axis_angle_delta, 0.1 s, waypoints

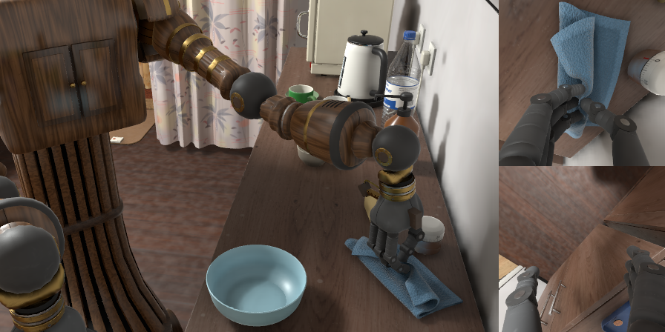R 699 -237 853, 0 0 -100, 0 100 0, 126, tips 0 -75 145, 23 74 147, 0 74 147, -23 74 147. L 772 362 849, 10 13 -99, 16 98 14, 2, tips 0 8 143, 23 -5 144, 0 -12 147, -23 -5 145. Camera 1202 -276 1446, -72 50 -49, 57 82 0

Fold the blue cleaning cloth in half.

right position: 0.0 0.0 -0.1
left position: -0.1 0.1 0.1; gripper: 0.0; thumb: 0.0 0.0 0.0; index: 0.0 -0.4 0.2; middle: 0.0 0.2 -0.1; ring: 0.0 -0.4 0.0
